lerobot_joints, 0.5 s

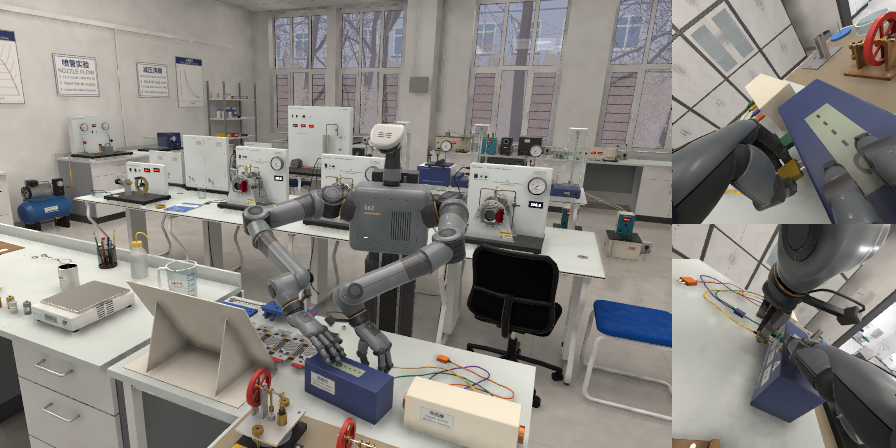R joints 56 67 -73 104 88 -26 -13, 600 -134 74, 9 14 -99, 55 82 17, 28, tips 58 103 74, 33 142 97, 6 153 101, -22 144 97. L joints 80 19 -84 58 -124 95 -54, 606 28 54, 4 0 -100, -37 -93 -1, 18, tips 16 -30 123, 25 -64 125, 6 -65 124, -13 -42 57. Torso joints 681. Base. Camera 1738 166 780, -94 -21 -26, -22 98 2
{"right_j1.pos": 56.0, "right_j2.pos": 66.6, "right_j3.pos": -73.0, "right_j4.pos": 104.2, "right_j5.pos": 88.1, "right_j6.pos": -26.5, "right_j7.pos": -13.2, "right_grip.pos": 29, "right_thumb_x.pos": 57.6, "right_thumb_y.pos": 103.1, "right_thumb_z.pos": 74.2, "right_index_x.pos": 33.3, "right_index_y.pos": 142.5, "right_index_z.pos": 96.8, "right_middle_x.pos": 5.6, "right_middle_y.pos": 152.6, "right_middle_z.pos": 101.3, "right_ring_x.pos": -21.9, "right_ring_y.pos": 144.0, "right_ring_z.pos": 96.7, "left_j1.pos": 79.5, "left_j2.pos": 18.8, "left_j3.pos": -83.9, "left_j4.pos": 58.0, "left_j5.pos": -124.3, "left_j6.pos": 95.4, "left_j7.pos": -54.1, "left_grip.pos": 19, "left_thumb_x.pos": 16.3, "left_thumb_y.pos": -29.7, "left_thumb_z.pos": 123.0, "left_index_x.pos": 25.1, "left_index_y.pos": -64.1, "left_index_z.pos": 124.8, "left_middle_x.pos": 5.6, "left_middle_y.pos": -64.8, "left_middle_z.pos": 124.2, "left_ring_x.pos": -13.5, "left_ring_y.pos": -42.2, "left_ring_z.pos": 57.1, "t1.pos": 680.6, "forward.pos": 0.0, "left.pos": 0.0, "turn_left.pos": 0.0}

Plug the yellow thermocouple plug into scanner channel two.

{"right_j1.pos": 55.8, "right_j2.pos": 64.7, "right_j3.pos": -73.3, "right_j4.pos": 102.4, "right_j5.pos": 87.3, "right_j6.pos": -26.1, "right_j7.pos": -13.1, "right_grip.pos": 29, "right_thumb_x.pos": 57.6, "right_thumb_y.pos": 102.8, "right_thumb_z.pos": 74.5, "right_index_x.pos": 33.2, "right_index_y.pos": 142.8, "right_index_z.pos": 97.2, "right_middle_x.pos": 5.6, "right_middle_y.pos": 152.8, "right_middle_z.pos": 102.0, "right_ring_x.pos": -21.8, "right_ring_y.pos": 144.0, "right_ring_z.pos": 96.7, "left_j1.pos": 79.8, "left_j2.pos": 17.0, "left_j3.pos": -83.6, "left_j4.pos": 54.4, "left_j5.pos": -124.5, "left_j6.pos": 94.5, "left_j7.pos": -55.7, "left_grip.pos": 3, "left_thumb_x.pos": 22.9, "left_thumb_y.pos": -70.6, "left_thumb_z.pos": 102.5, "left_index_x.pos": 23.1, "left_index_y.pos": -41.3, "left_index_z.pos": 115.1, "left_middle_x.pos": 5.6, "left_middle_y.pos": -44.8, "left_middle_z.pos": 114.2, "left_ring_x.pos": -13.3, "left_ring_y.pos": -41.5, "left_ring_z.pos": 57.5, "t1.pos": 680.6, "forward.pos": 0.0, "left.pos": 0.0, "turn_left.pos": 0.0}
